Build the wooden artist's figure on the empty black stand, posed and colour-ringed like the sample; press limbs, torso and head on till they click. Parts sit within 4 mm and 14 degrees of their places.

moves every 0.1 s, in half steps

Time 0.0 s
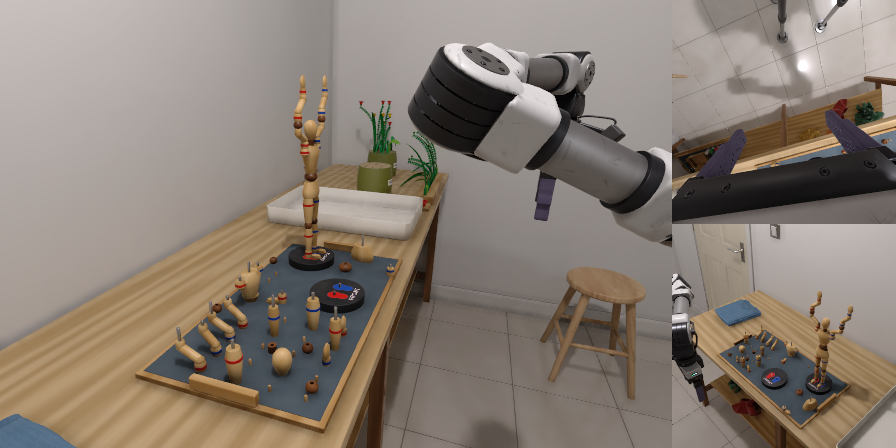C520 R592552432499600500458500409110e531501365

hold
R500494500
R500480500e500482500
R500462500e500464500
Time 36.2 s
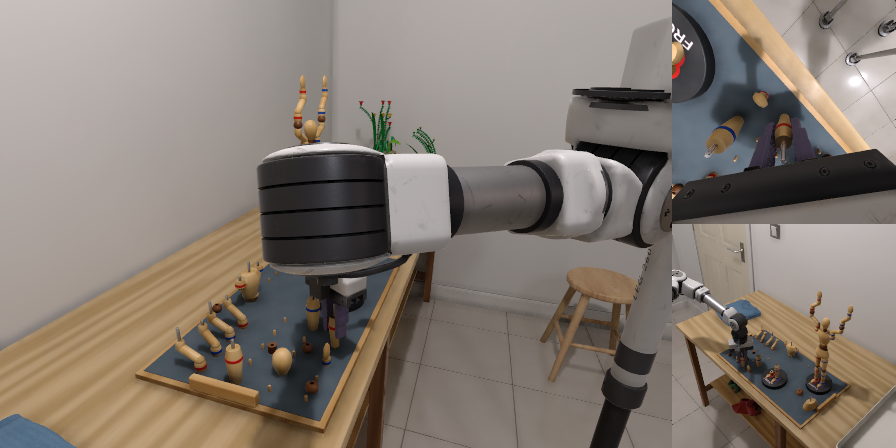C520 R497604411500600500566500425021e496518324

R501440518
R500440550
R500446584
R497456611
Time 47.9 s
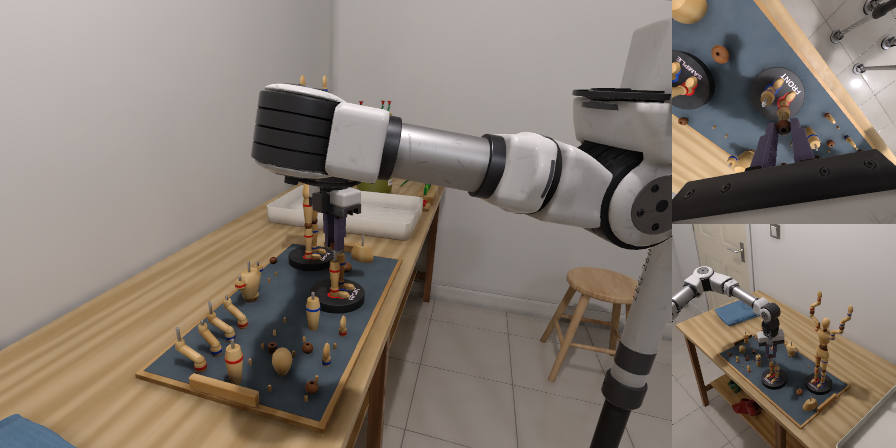C520 R497581452500600499566499425019e488510362

R500512500
R500512500
R500514500
R500512500
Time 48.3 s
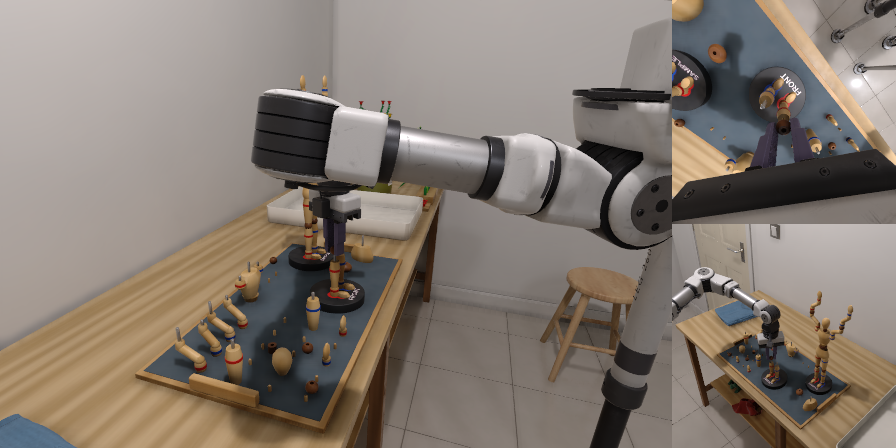C520 R497583452500600499566499425019e488511363

R500512500
R500512500
R500512500
R500512500
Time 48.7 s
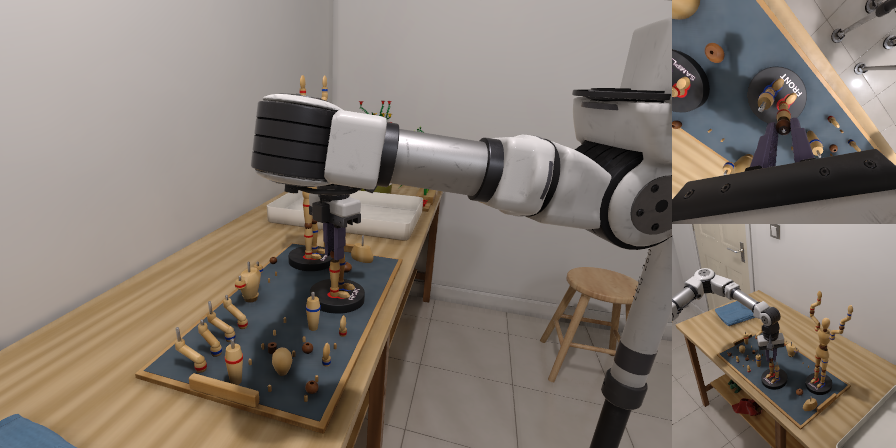C520 R497586452500600499566499425019e488512363

R500512500
R500512500
R500512500
R500512500
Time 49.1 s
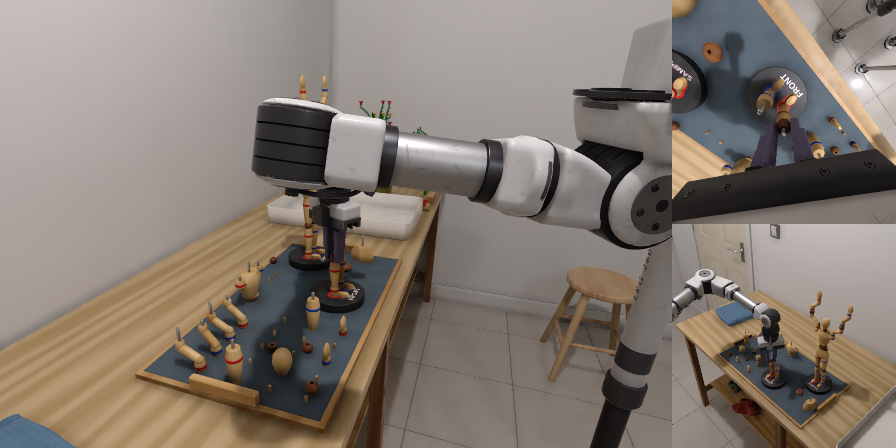C520 R497587452500600500566499425019e488513363

R500500500
hold
hold
hold
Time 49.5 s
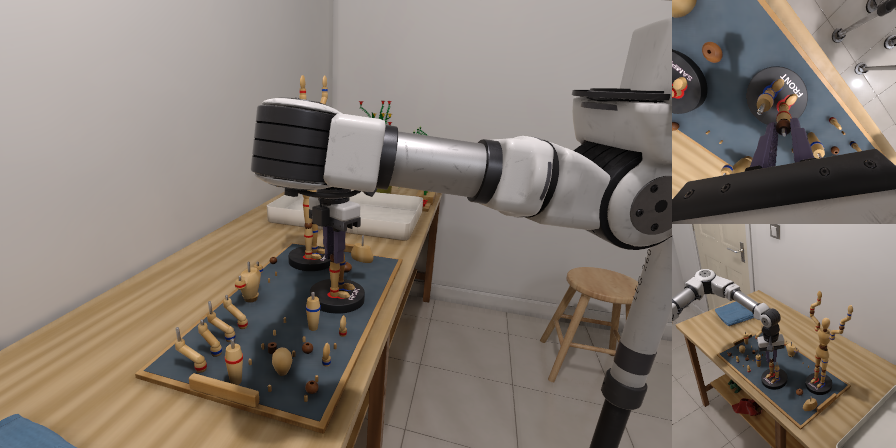C520 R497587452500600499566499425019e488513363

hold
hold
R500500500500500500511
hold
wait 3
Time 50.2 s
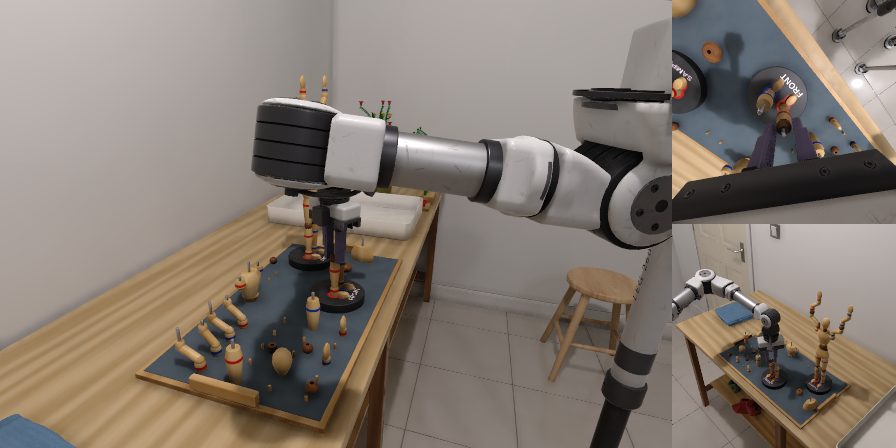C520 R497587452500600499566499425024e488513363

hold
R500490500
R500472500
R494456500500496500500
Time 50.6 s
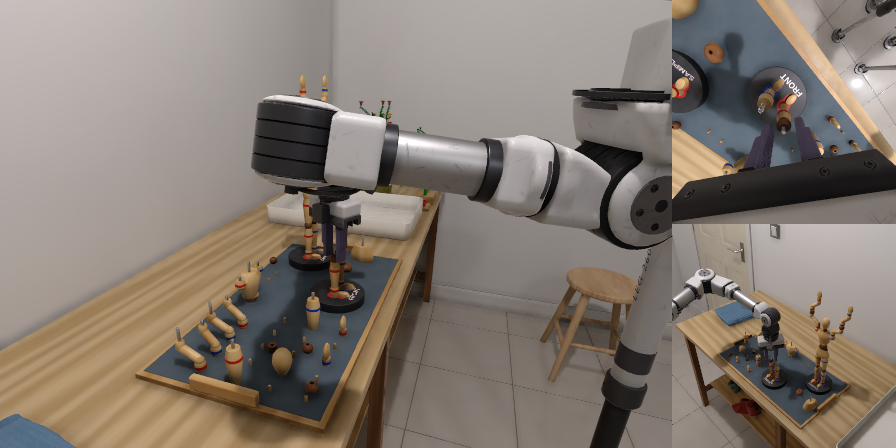C520 R497585452500600499566499425030e488512363

R484448501499488498500
R459456508501476498500
R427474520503464497500
R406498534505452496500
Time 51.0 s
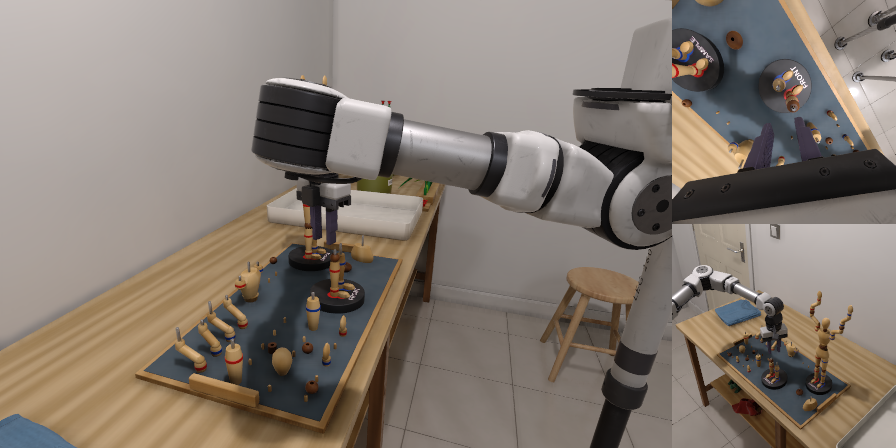C520 R492577453501600500574499433030e489509362

R401518546505446496500
R409534558505442496500
R416544569506440498500
R427552576508438500500
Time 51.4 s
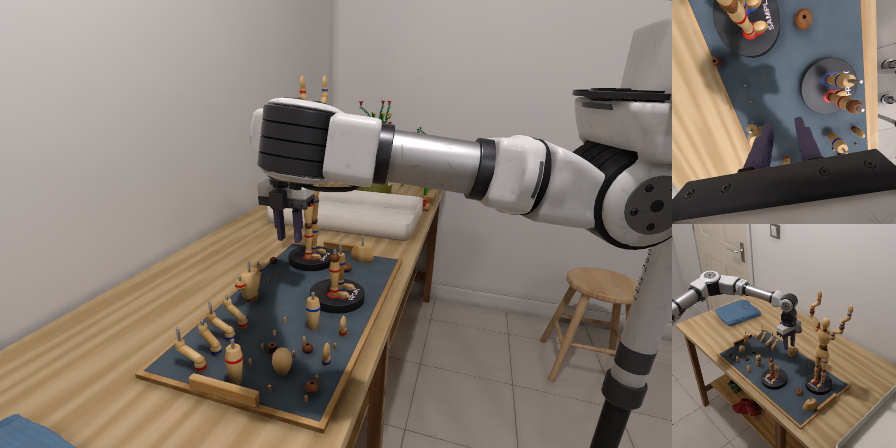C520 R471581464503600506595499470030e488514372

R435556582508438500500
R444558587509438502500
R453560595507440502500
R465560600507444502500
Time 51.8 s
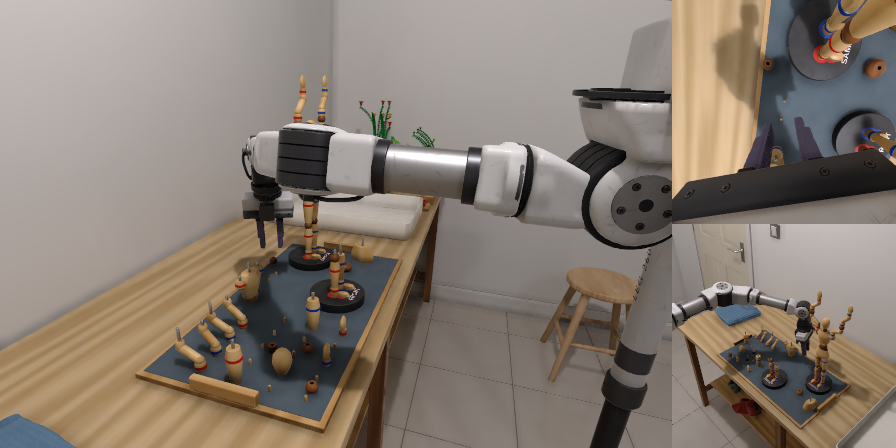C520 R459592481499599512599499512030e491523390

R474558604507446504500
R486550594506456505500
R497536576504468505500
R504520549503482503500
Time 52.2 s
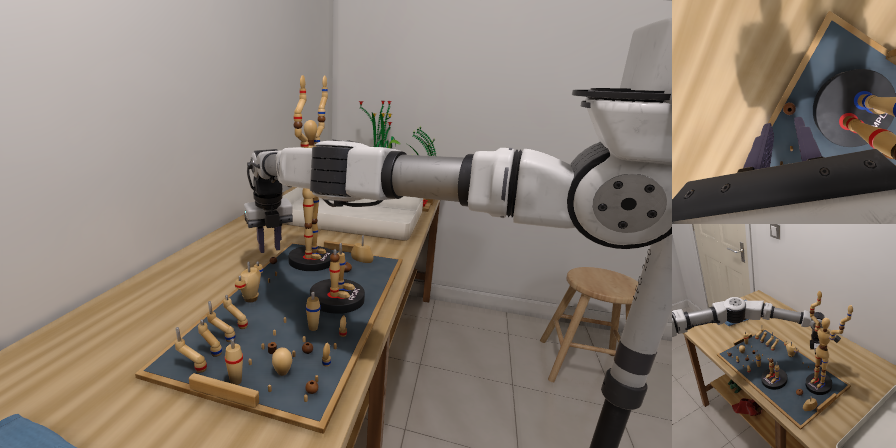C520 R455601499494599515591499541030e502531411

R503508524
hold
hold
hold
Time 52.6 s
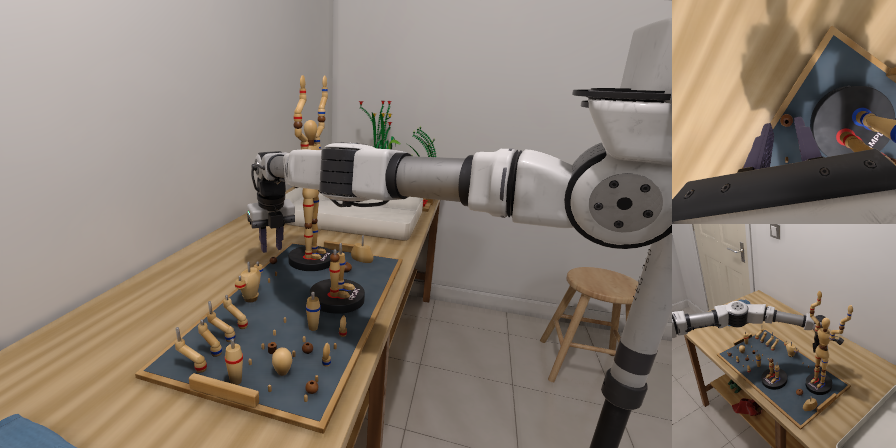C520 R456602502492598516590500544030e504532414

R505514503
R507528504
R507540502
R502538499
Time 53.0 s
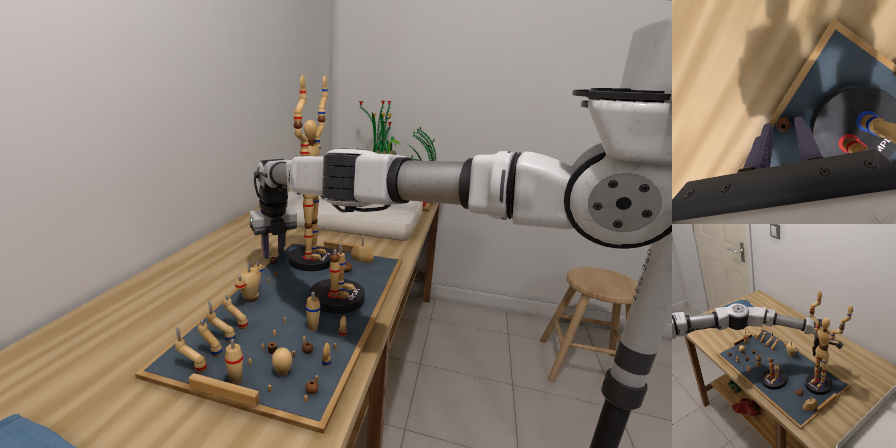C520 R457607503492598516590500544030e505534415

R500530500
R500520500
hold
R500502500
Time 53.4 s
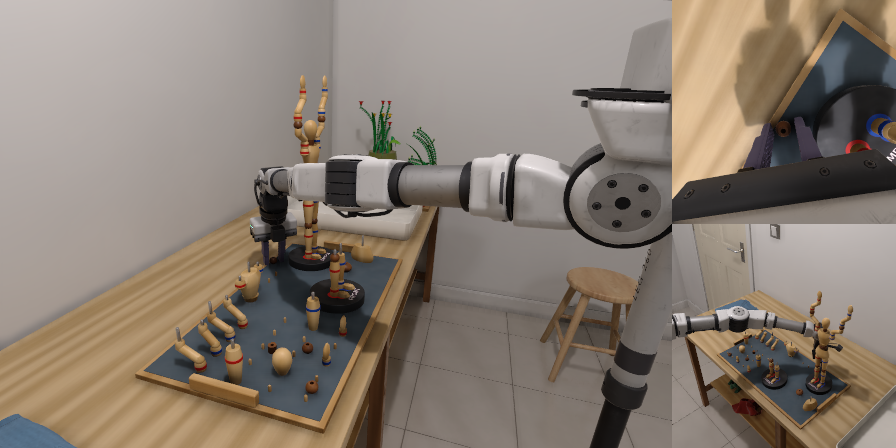C520 R456611502492598516590500544030e506537416

R500500500500500500470
hold
hold
hold
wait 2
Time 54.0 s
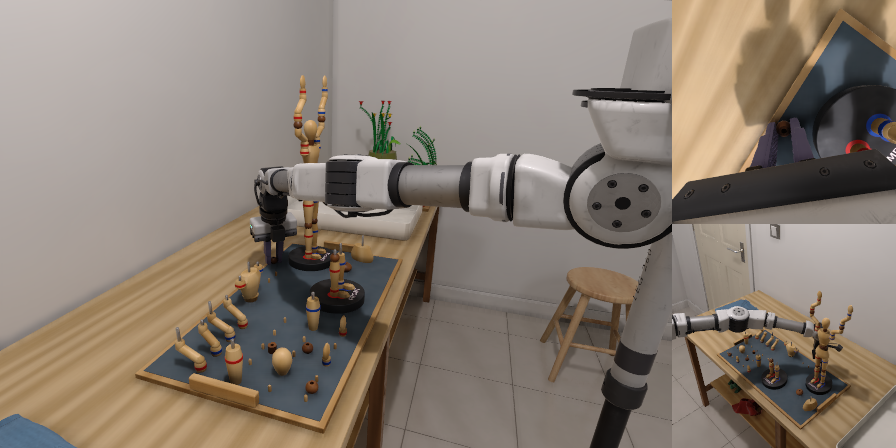C520 R457611502492598516590500544019e506537416

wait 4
R501484502
R498466501
R495450497500506500500
R490448488500512500500
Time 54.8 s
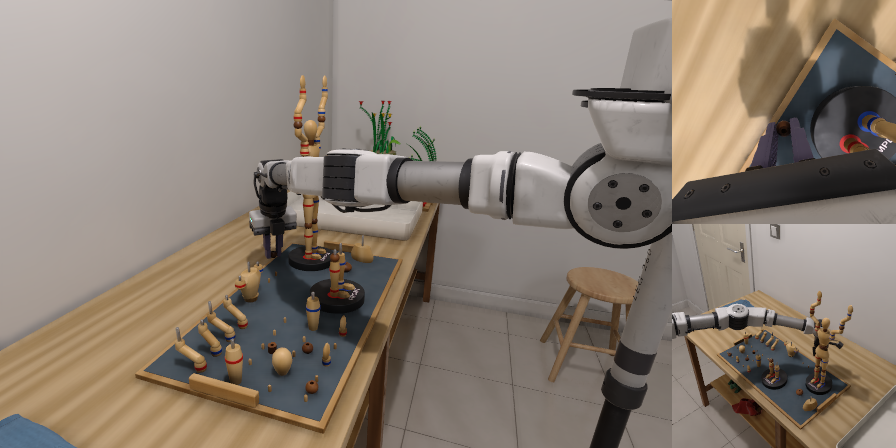C520 R456606502492598516590500543019e505534415

R483446470500526500500
R478446448500540500500
R488446431500552500500
R506448421501558498500
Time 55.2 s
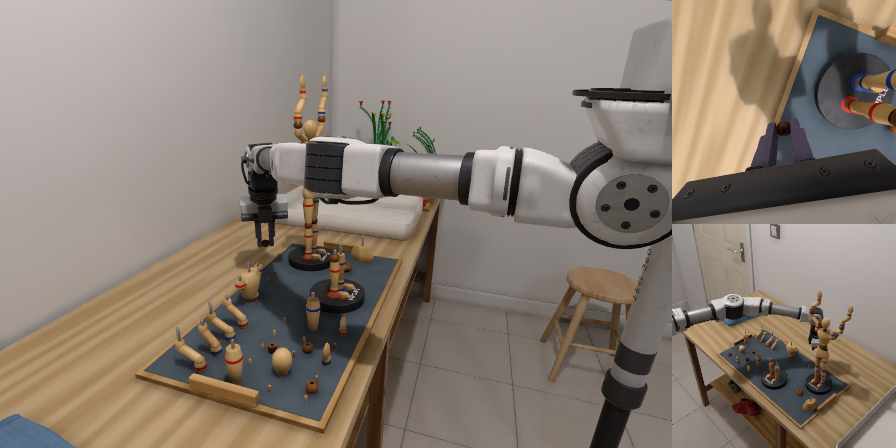C520 R453595493496598517598501519019e497527403

R526450417501560498500
R545452418500558500500
R567454422500554500500
R582456426499546498500
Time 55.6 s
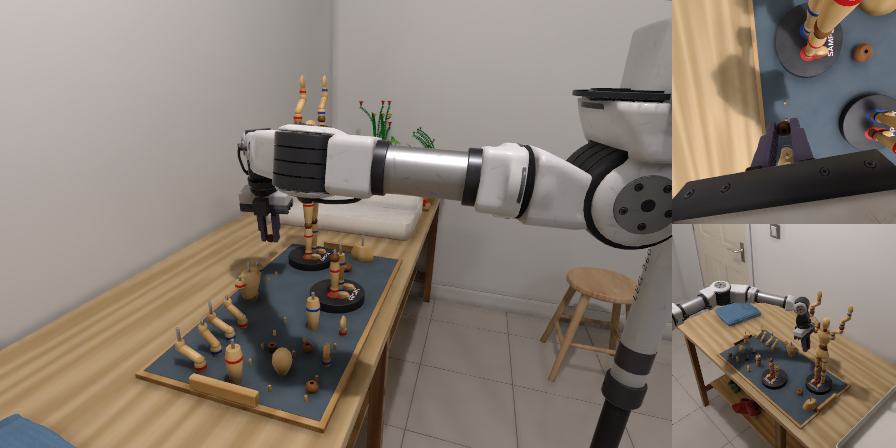C520 R461586477502598517598501479019e489521382

R599458433499528498500
R613460439
R623462451
R624466461
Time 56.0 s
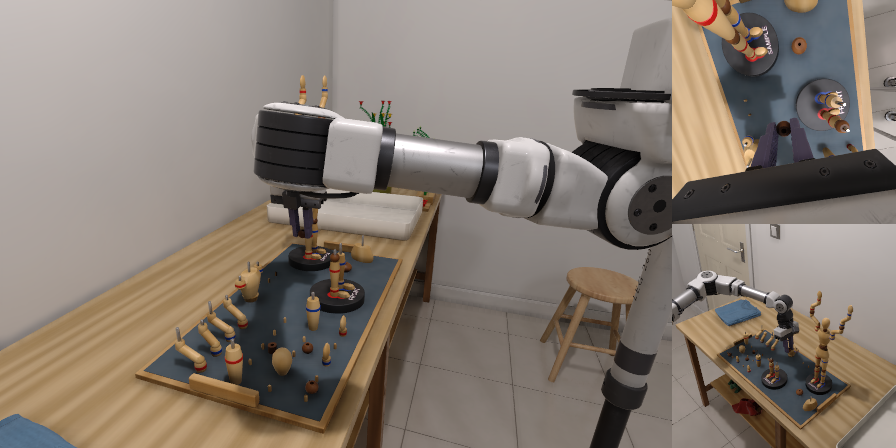C520 R479579466505599516594501467019e488513365

R610474476
R588484488
R553504497
R525520501
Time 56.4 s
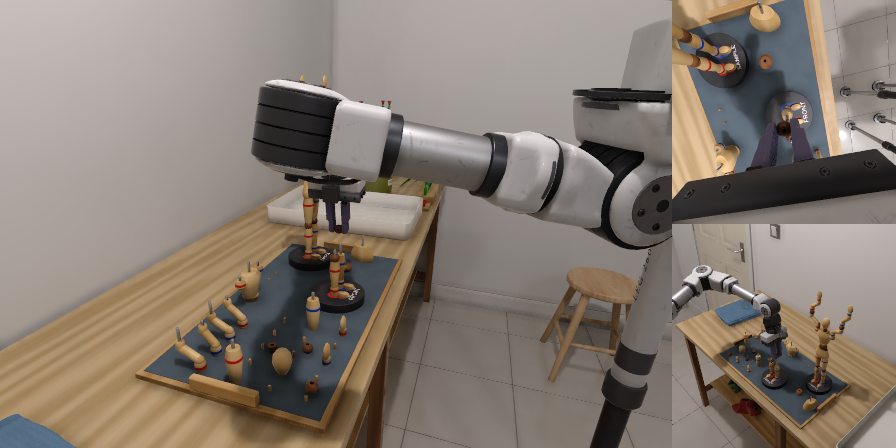C520 R500575461505599516595501467019e489509362

R507520502
R502508501
hold
R500500500
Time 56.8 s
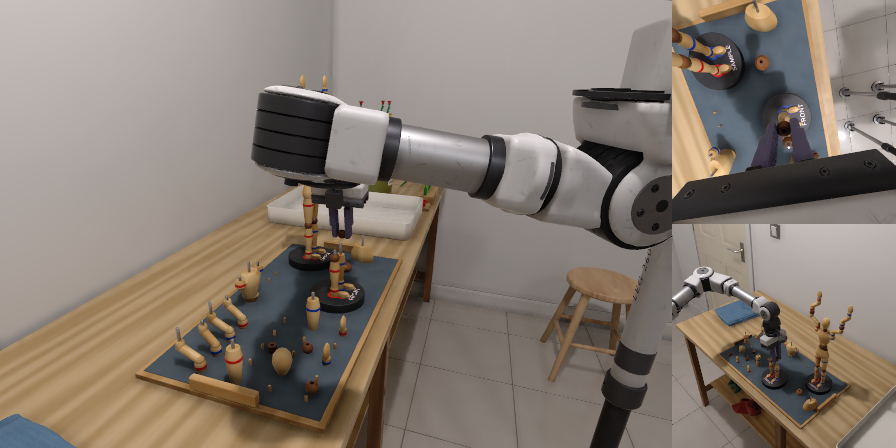C520 R501577461506599516595500467019e488510362

hold
R498504501
R498508501
R498510499498500501500
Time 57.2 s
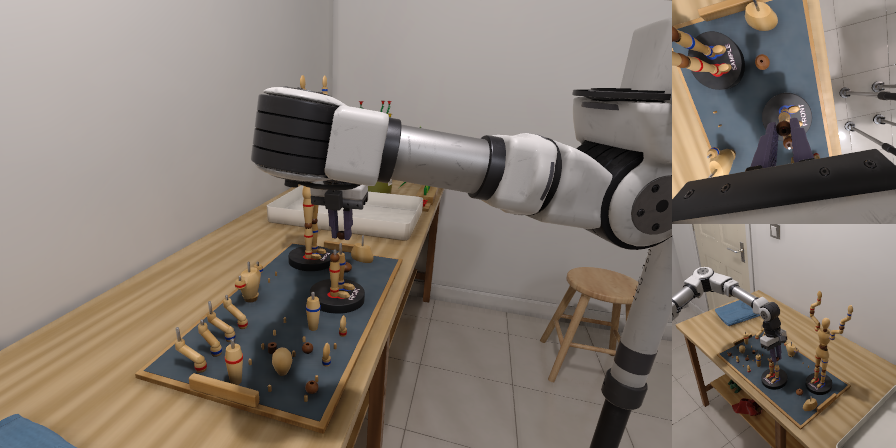C520 R501578462506599516595500468019e488510362

R498512499
R498512499
R500512500
R500512500
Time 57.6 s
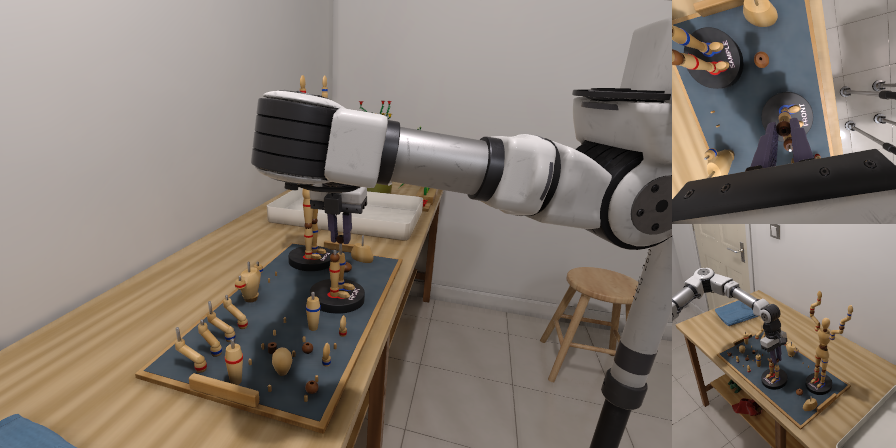C520 R501581461505599515595500468019e488511363

R500512500
R500512500
R500512500
R500512500
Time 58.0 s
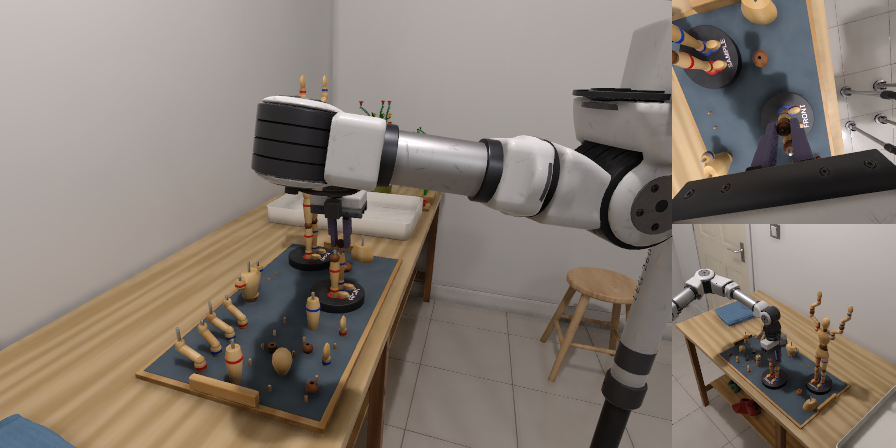C520 R501583461505599515595500468019e488512363

R500512500
R500512500
R500512500
R500512500
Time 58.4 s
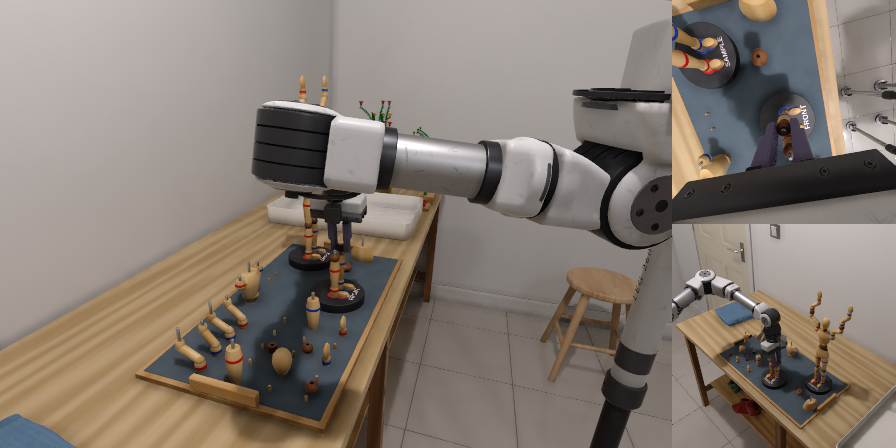C520 R500586461505599515595500468019e488514363

R500512500
R500512500
R502512499
R502512499
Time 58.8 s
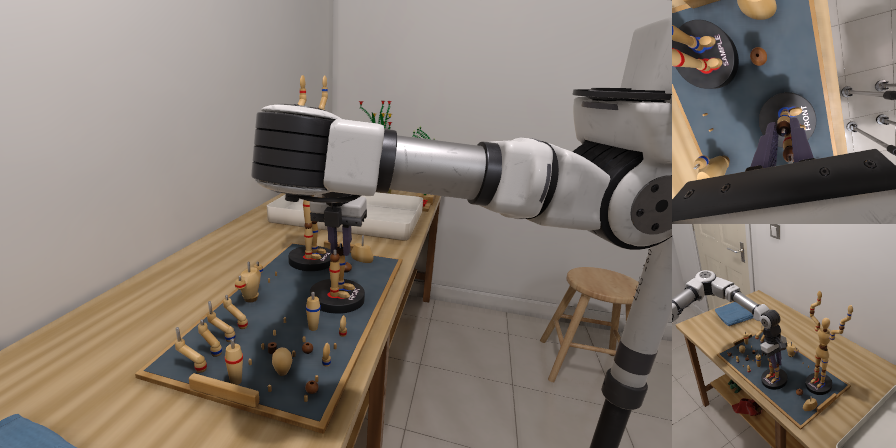C520 R500587461505599515595500468019e488515363

R500500500
hold
hold
hold
hold
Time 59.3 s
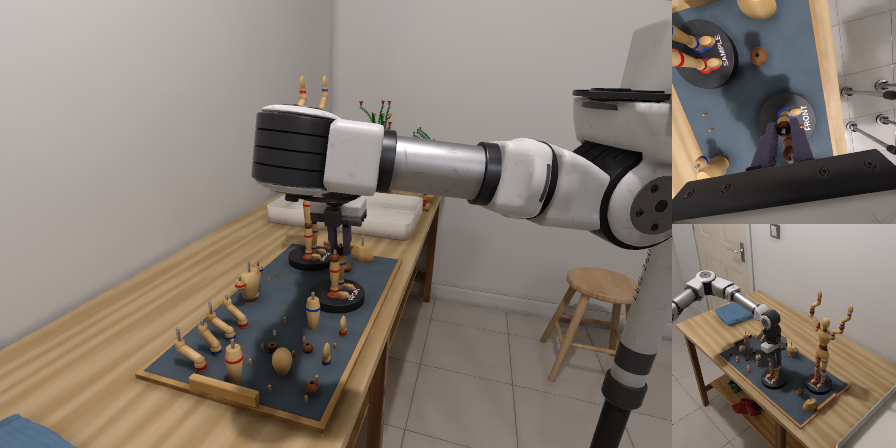C520 R500587461505599515595500468019e488515363

hold
R500500500500500500511
hold
hold
hold
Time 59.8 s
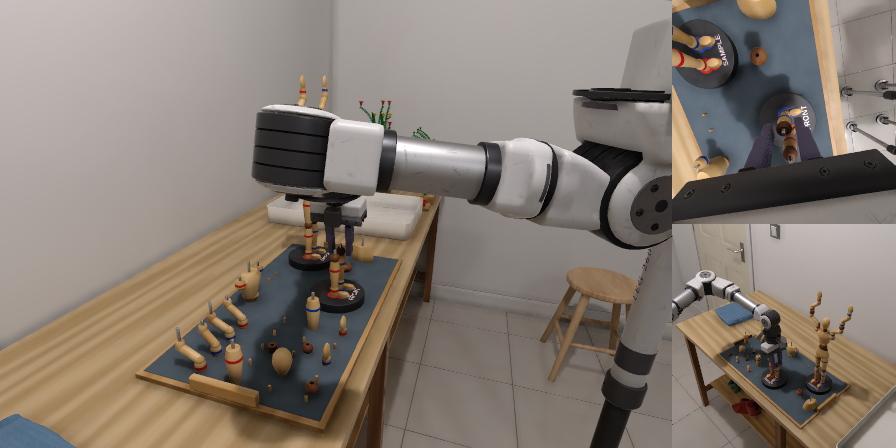C520 R500587461505599515595500468030e488515363

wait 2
R500492500
R500478500
R499464496
R498456492498498501500
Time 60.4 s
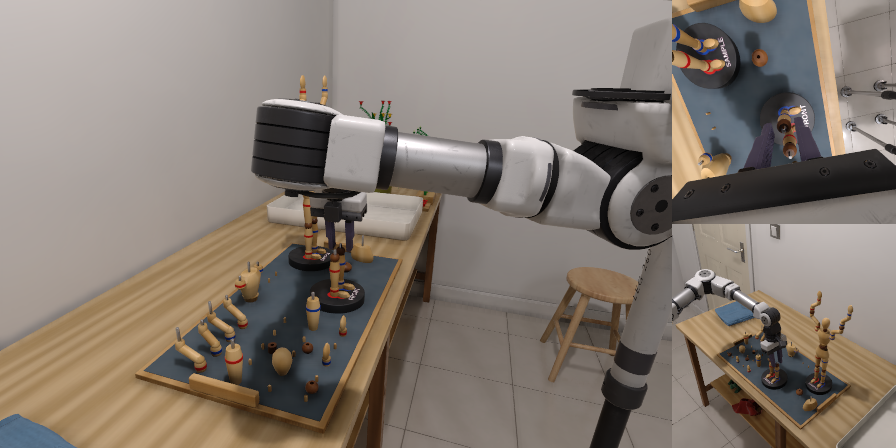C520 R501584461505599515595500468030e488513363

R491460476496496501505
R480474447494490502500
R467490418492484502512
R459506395488480503500
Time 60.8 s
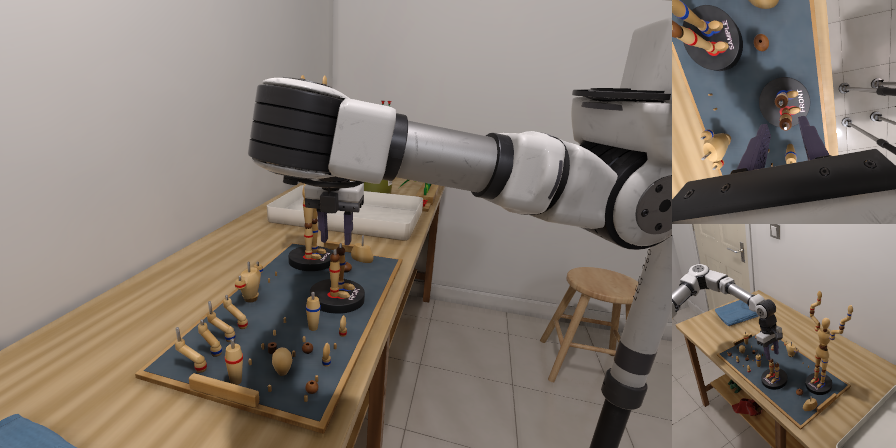C520 R498578454504599513596500472041e489508355

R453524389484478503500
R453546397484476503500
R463558417486478502500
R479556444490484501500
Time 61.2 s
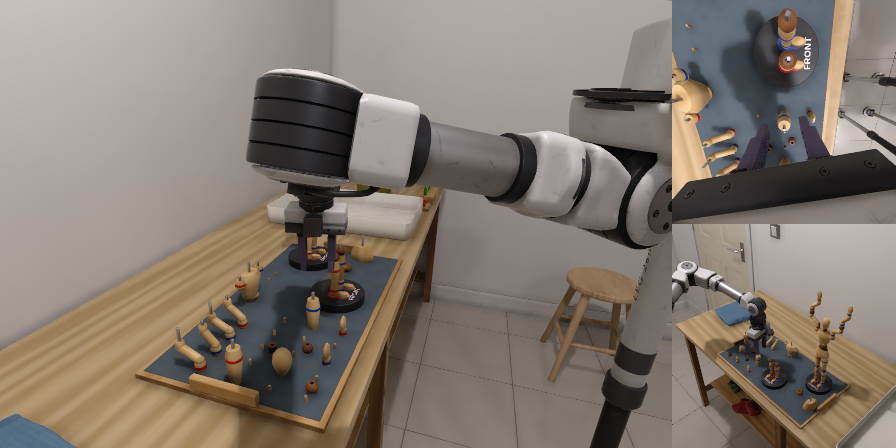C520 R489584433500600504599500488042e492507341

R493540469494492500500
R499520488
hold
hold
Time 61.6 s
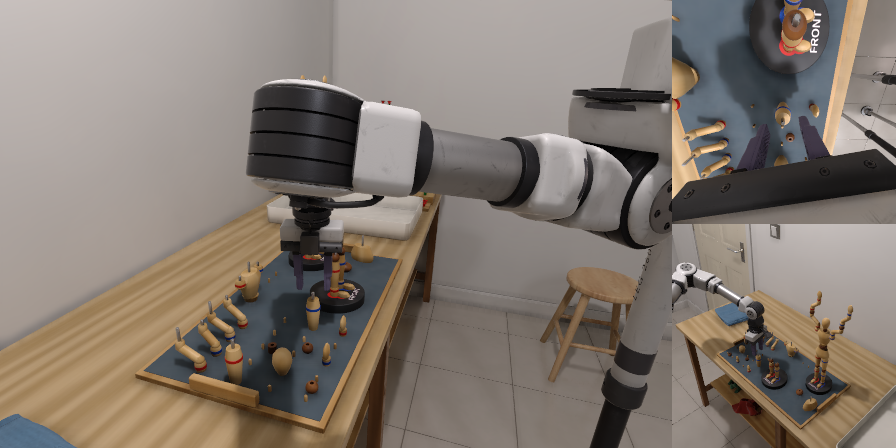C520 R487591427500600500600500493042e492509339

R499524498
R499550498
R499568498
R500564500
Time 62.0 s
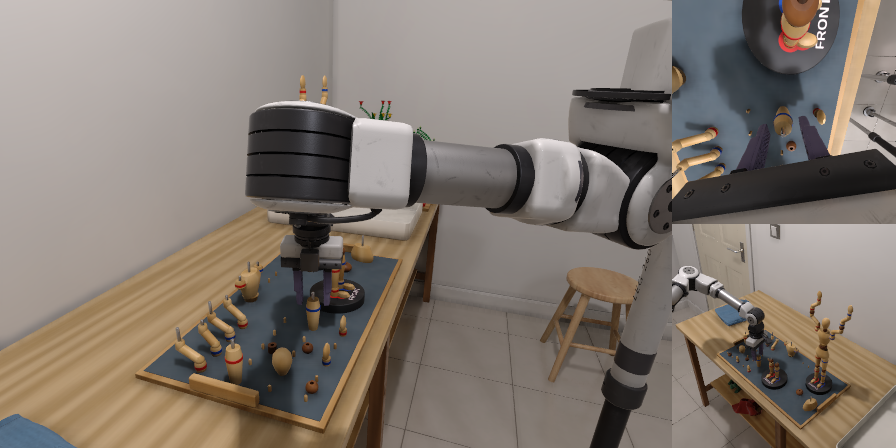C520 R487601426500600500600500493042e491513340

R500548500
R501526502
R501510502
hold
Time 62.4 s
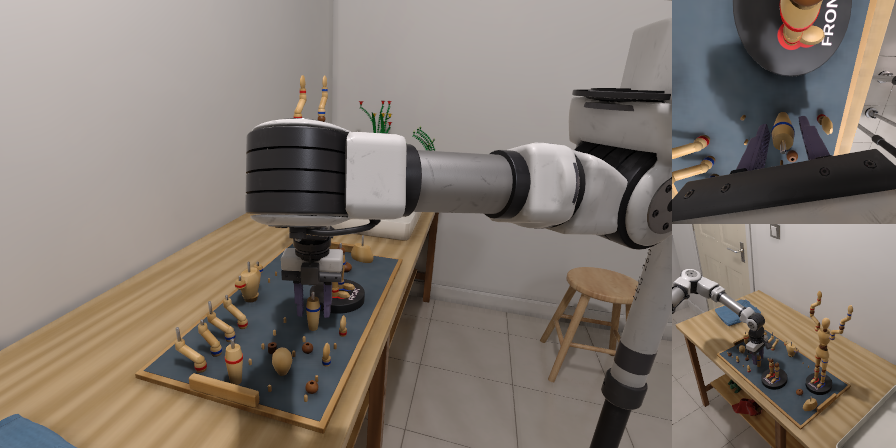C520 R487606427500600500600500493042e490517341

hold
R499500498500500500460
hold
hold
hold
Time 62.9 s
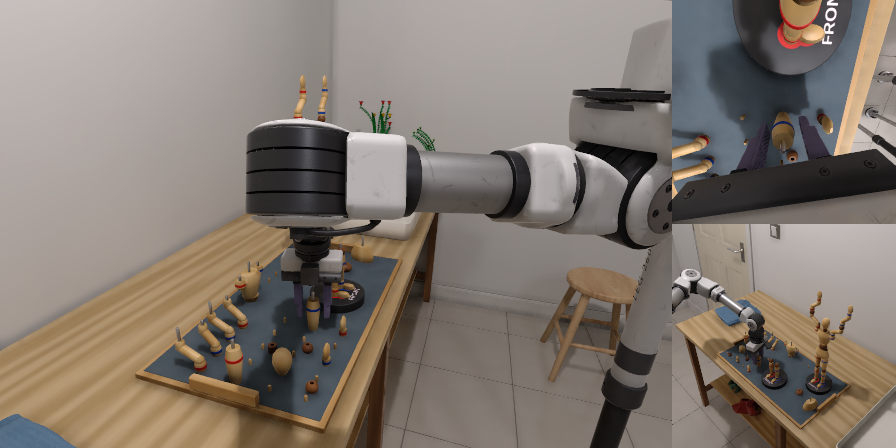C520 R487606426500600500600500493042e490517341

hold
hold
hold
hold
R500486500
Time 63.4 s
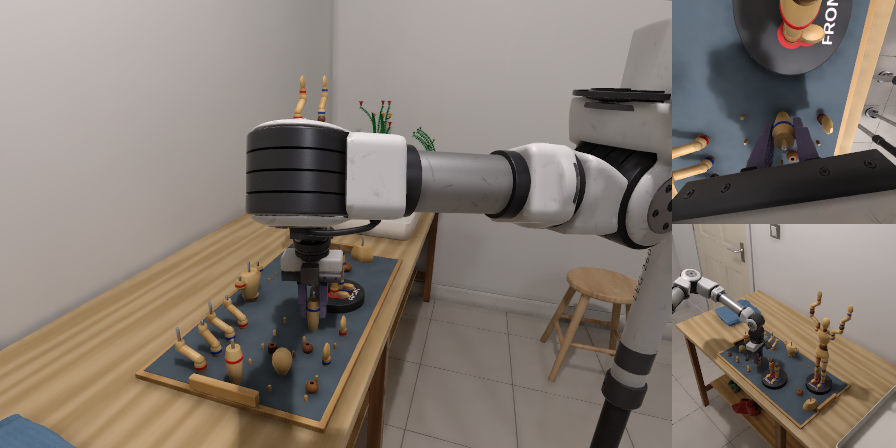C520 R487606426500600500600500493026e490517341

R501468502
R504442505
R508424512
R517410530
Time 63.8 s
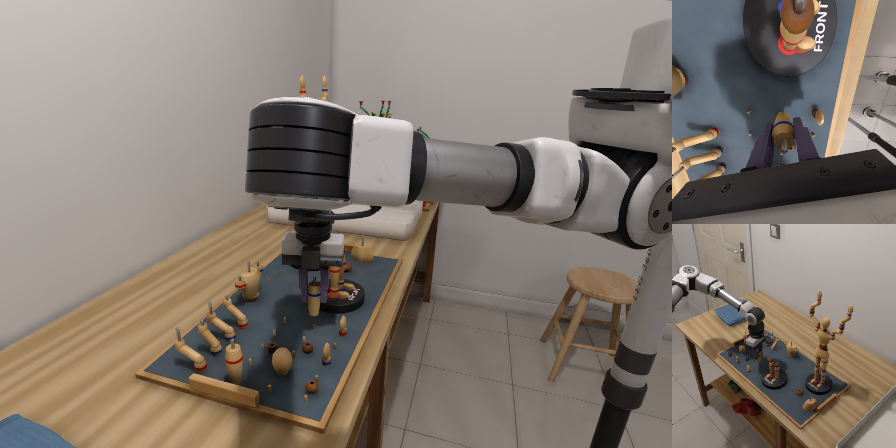C520 R488596428500600500600500493026e491511341

R527404550
R534404567500500500500
R535408575
R533418582
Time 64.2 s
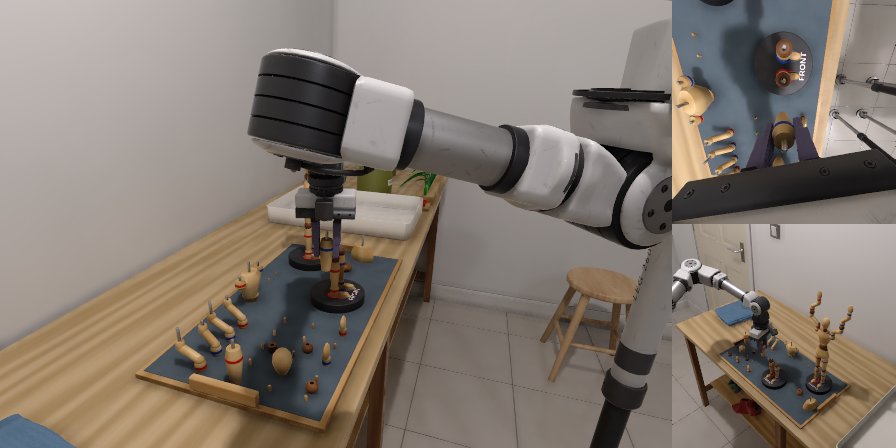C520 R494577440500600500600500493026e491502350

R530434587502498499500
R526468586
R521498577
R511520551
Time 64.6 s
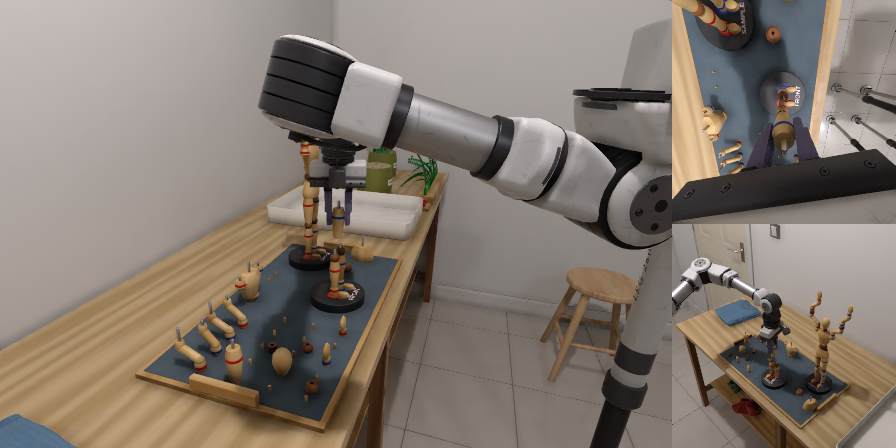C520 R500568457500600501600500494026e491499366

R505528525
R502522508
hold
hold
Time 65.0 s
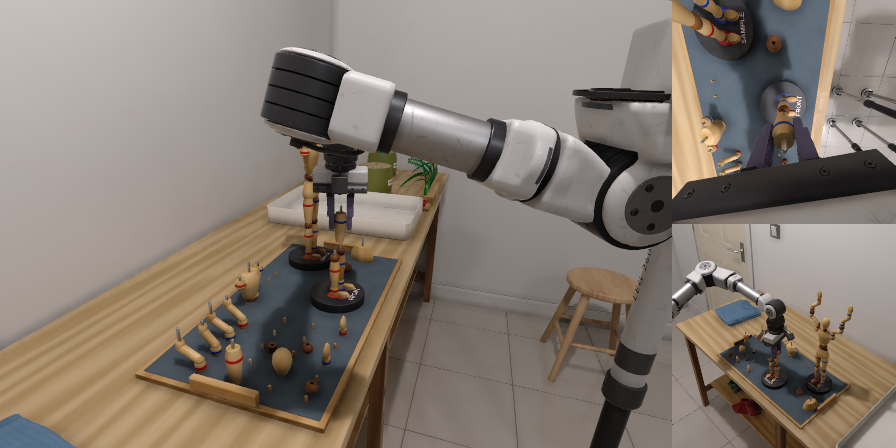C520 R500572460500600501600500494026e491501370

hold
R500500500499500498500
R502502501499500496500
R503506503499500496500
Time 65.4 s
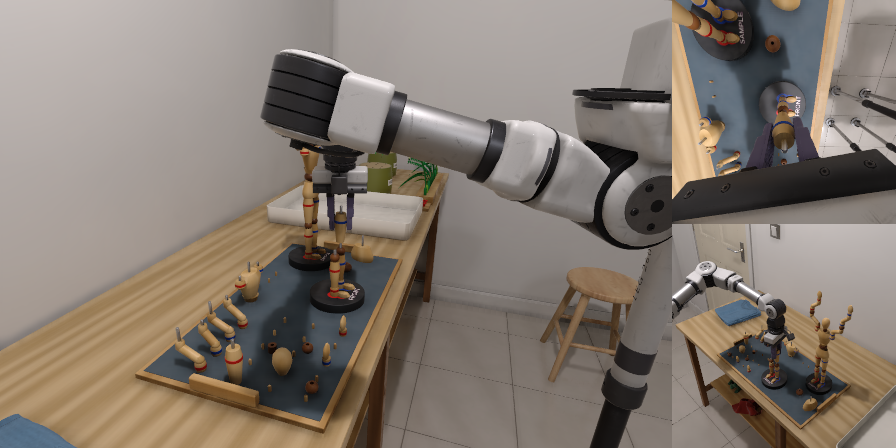C520 R501573461502600501600498494026e490502370

R502510501
R500512500
R500512500
R500512500
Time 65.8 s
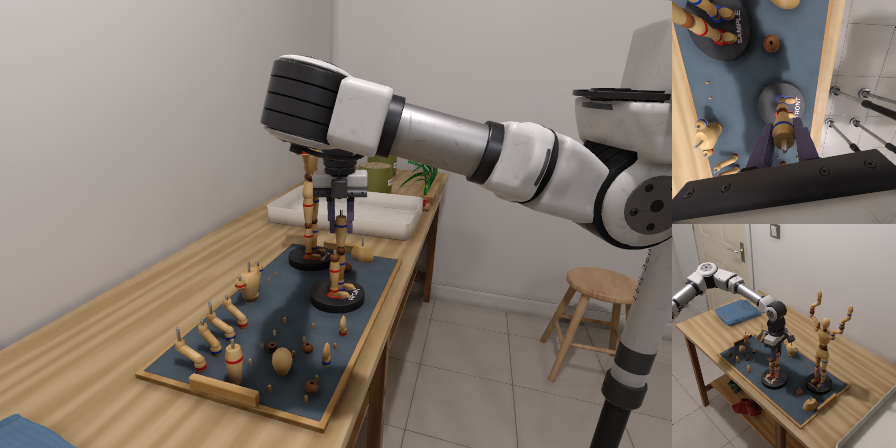C520 R501575461502600501600498494026e490503371

R500512500
R500512500
R500514500
R500518500
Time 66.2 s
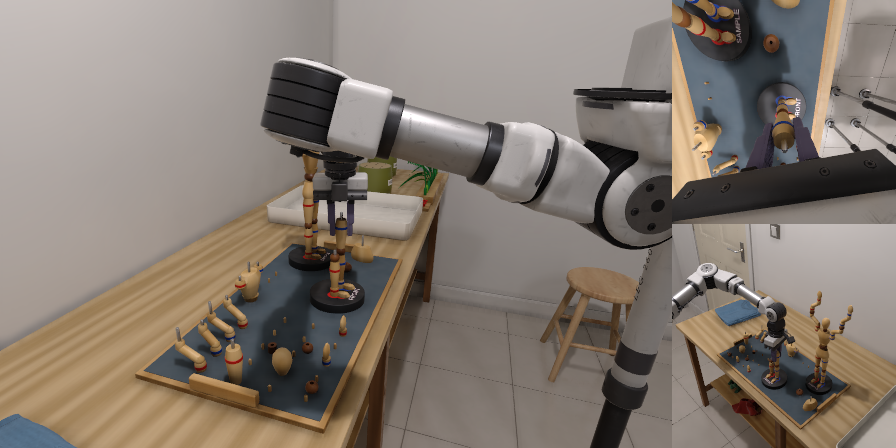C520 R501576461502600501600498494026e490504371

R500522500
R500502500
hold
hold
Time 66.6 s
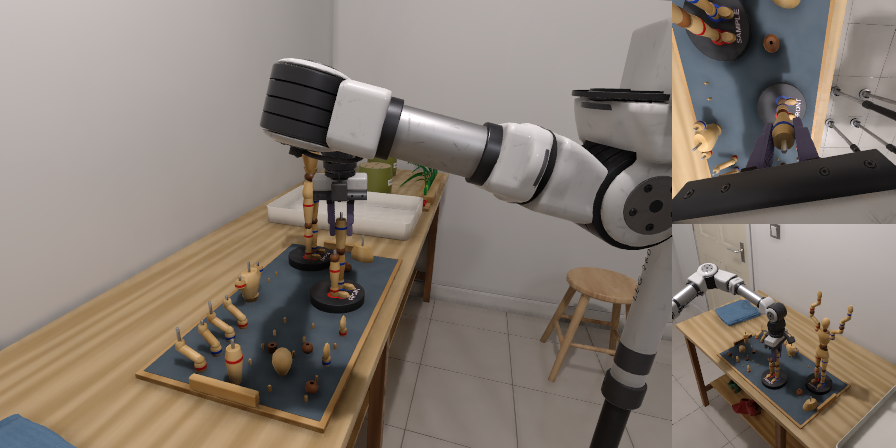C520 R501576461502600501600498494026e490504371

hold
hold
hold
R499498498
R499496498
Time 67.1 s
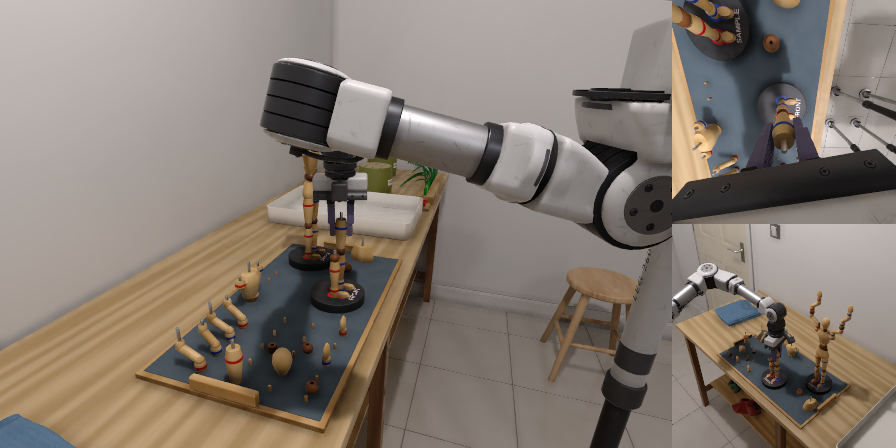C520 R501576461502600501600498494026e490504371

hold
hold
R500494500500500500511
hold
hold
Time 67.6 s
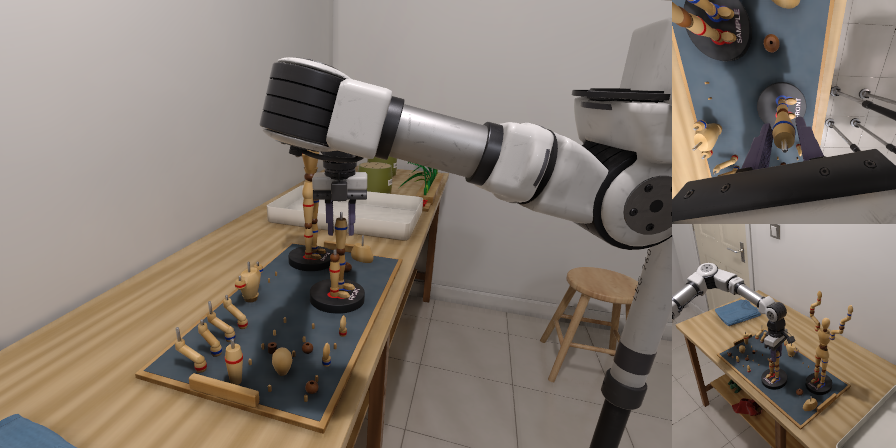C520 R501576461502600501600498494033e490504371

hold
R500494500
R500478500
R500454500
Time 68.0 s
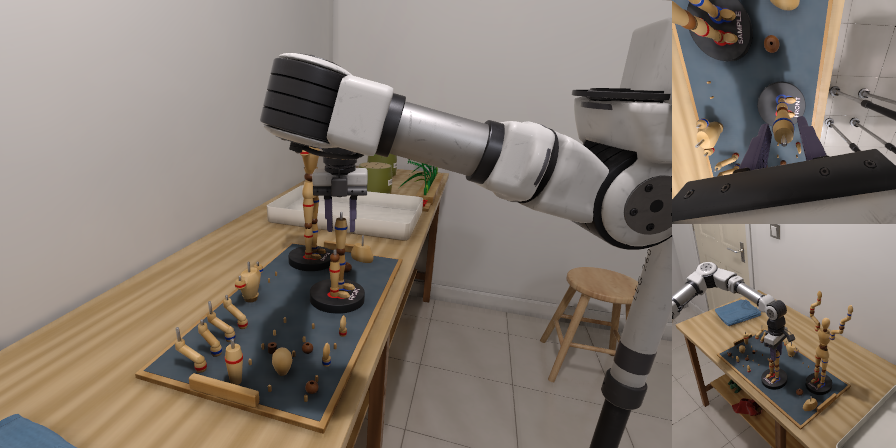C520 R501572461502600501600498494037e490503371

R500430500
R492426488
R482440468
R467466439498500501500
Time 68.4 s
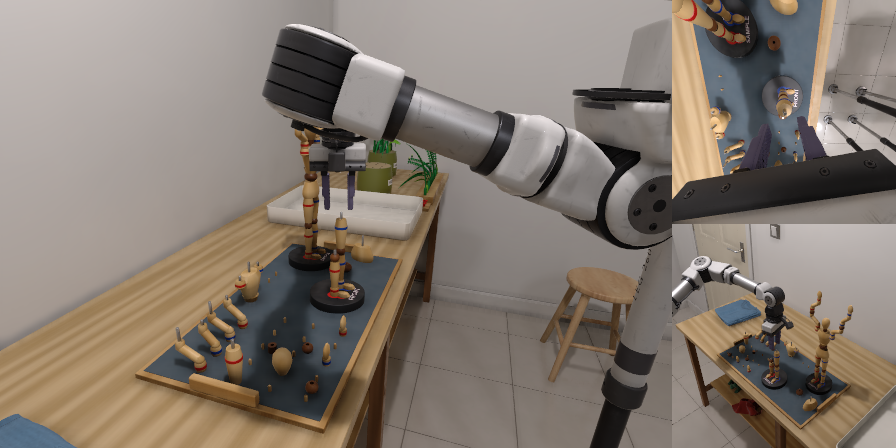C520 R499560458502600501600498494037e492496367

R451488412
R437508393500496500503
R430524389500492500500
R429538394500488500504
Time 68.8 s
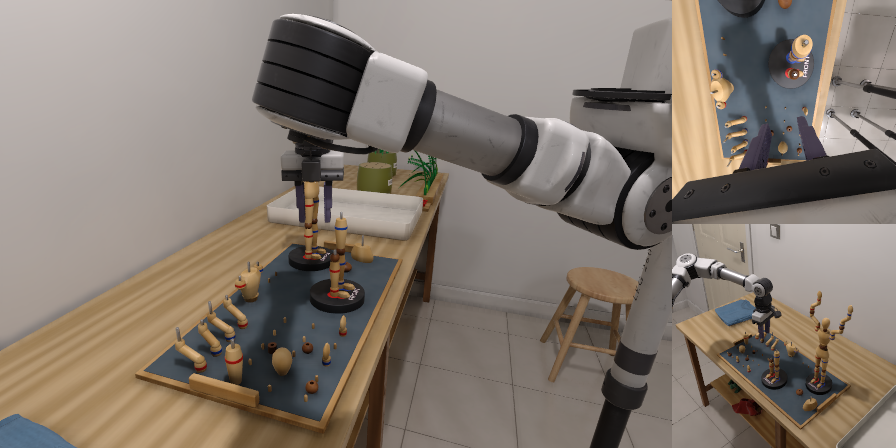C520 R486562436502600501600498498037e493497347

R431548400498486501500
R429558402499484502500
R430564406499484502500
R432568405500484500500
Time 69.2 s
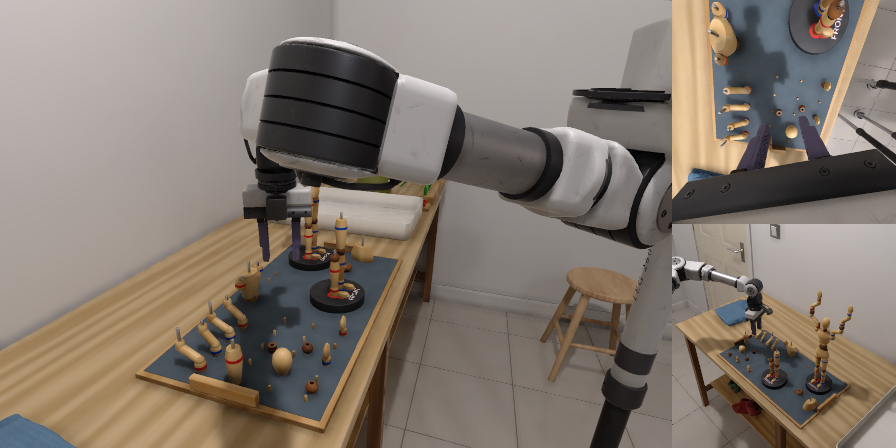C520 R472573416501600500600499508041e496502331

R436568404500484500500
R442566402501486502500
R450560402499488502500
R460548414499490502500
